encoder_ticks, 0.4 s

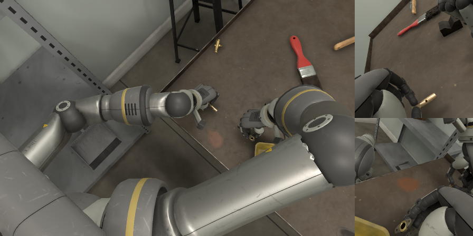R joints -5 124 -26 107 -6 38 70, 441 -418 42, -23 -7 -97, 36 92 -15, 9, tips 11 27 103, 21 45 105, 4 51 103, -8 34 48, -17 33 44. L joints 93 -13 -91 78 36 -65 52, 554 -294 33, 0 0 -100, -70 71 0, 0, tips 15 -31 91, 17 -45 91, 5 -38 54, -8 -35 48, -18 -34 44. Torso joints 149. Camera 240 -333 875, 30 17 -94, -1 -98 -18
1994,3458,1757,3265,1976,2479,2840,9,11,27,103,21,45,105,4,51,103,-8,34,48,-17,33,44,3102,1901,1014,2938,2461,1307,2643,0,15,-31,91,17,-45,91,5,-38,54,-8,-35,48,-18,-34,44,149

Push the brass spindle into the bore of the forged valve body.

2023,3480,1745,3273,1984,2496,2849,0,16,43,98,18,34,100,5,47,101,-9,35,47,-17,34,44,3102,1901,1014,2938,2461,1307,2643,0,15,-35,89,17,-42,89,5,-38,54,-8,-35,49,-18,-34,44,149
